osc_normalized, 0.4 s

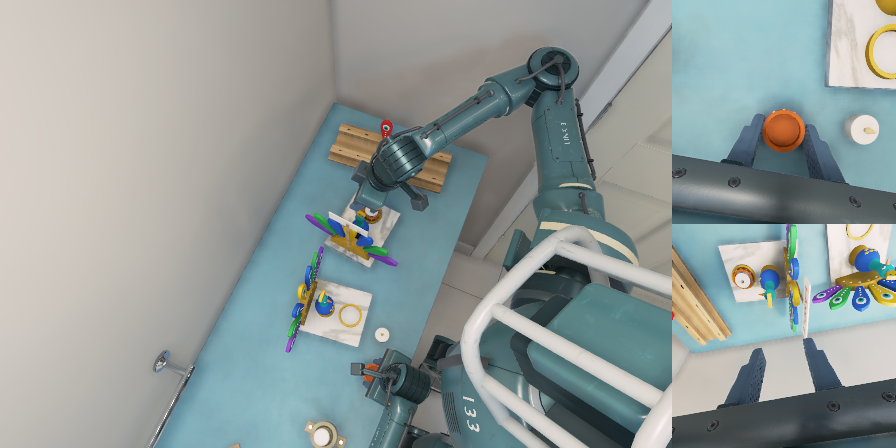R 415 -264 281, 35 2 -94, -5 100 0, 43. L 253 28 25, 34 -2 -94, -5 -100 0, 44. Base. Camera 253 124 1163, 19 -32 -93, -91 -42 -4

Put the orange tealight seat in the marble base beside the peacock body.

[0.000, 0.000, 0.000, 0.000, 0.000, 0.000, 0.21, 0.205, -0.196, 0.179, -0.106, -0.077, 0.247, 0.32, 0.000, 0.000, 0.000]
